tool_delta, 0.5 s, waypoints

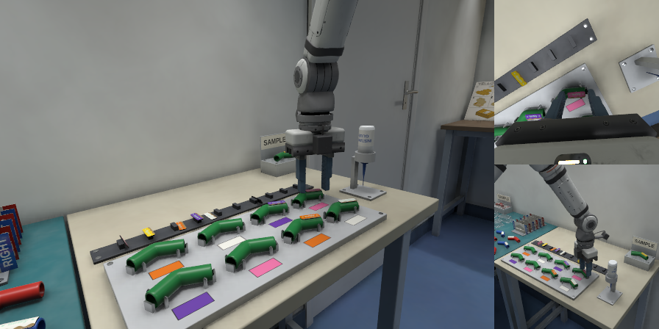R 135 191 545, 0 100 0, 98 0 20, 44. Camera 235, -1 25 97, 100 4 0

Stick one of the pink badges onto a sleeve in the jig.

R501505489500500489497
